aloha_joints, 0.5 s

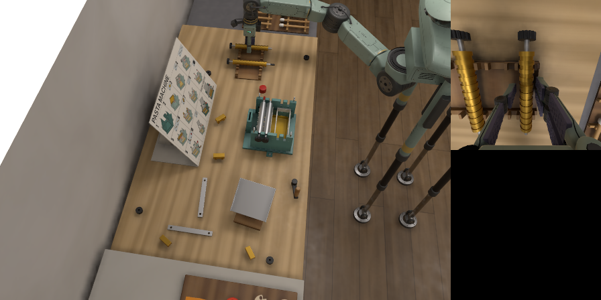R joints 50 98 -84 59 -86 99 6, 836 -229 37, 0 0 -100, 5 -100 0, 36. Torso joints 550. Base. Camera 668 1179 1387, 11 -52 -85, -98 -18 -2
[0.881, 1.713, -1.470, 1.029, -1.497, 1.729, 0.110, 0.30, 0.550, 0.000, 0.000, 0.000]

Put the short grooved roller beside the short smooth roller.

[0.881, 1.714, -1.469, 1.028, -1.497, 1.731, 0.109, 0.00, 0.550, 0.000, 0.000, 0.000]
